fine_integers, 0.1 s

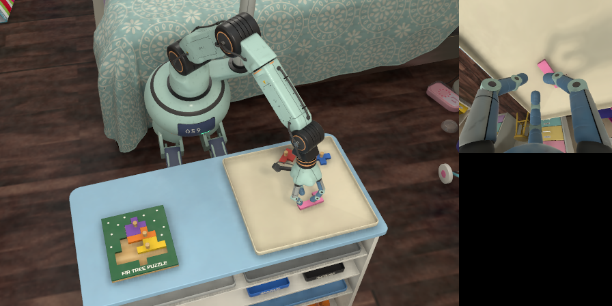R 525 236 78, 13 4 -99, -51 86 -3, 31, tips 0 -23 146, 20 12 147, -20 12 147. Base. Camera 1436 -276 1453, -63 18 -75, 27 96 1
52490,23579,7840,-7964,28980,114,3061,0,-2329,14632,2005,1157,14660,-2025,1187,14656,0,0,0

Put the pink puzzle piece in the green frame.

51290,27043,6438,-9613,29608,118,3064,0,-2336,14631,1943,1118,14712,-1974,1180,14628,5,-18,0
